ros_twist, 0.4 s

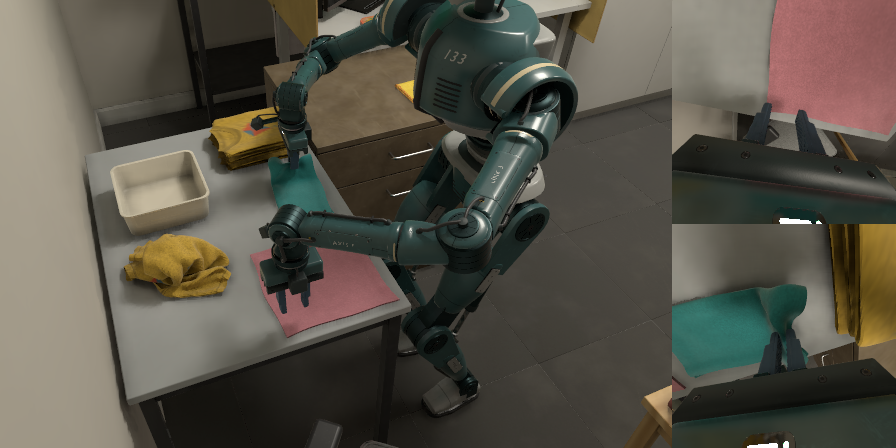R 373 -222 57, -1 -12 -99, -7 -99 12, 9. L 530 222 64, 1 0 -100, -100 1 -1, 35. Base. Camera 745 963 988, -28 -68 -68, -92 38 0

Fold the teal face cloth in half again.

right_twist: {linear: {x: 0.005, y: 0.065, z: 0.062}, angular: {x: -0.30, y: 0.00, z: 0.01}}
right_gripper: {position: 0.004}
left_twist: {linear: {x: 0.000, y: 0.000, z: 0.000}, angular: {x: 0.00, y: 0.00, z: 0.00}}
left_gripper: {position: 0.035}
cmd_vel: {linear: {x: 0.000, y: 0.000}, angular: {z: 0.000}}
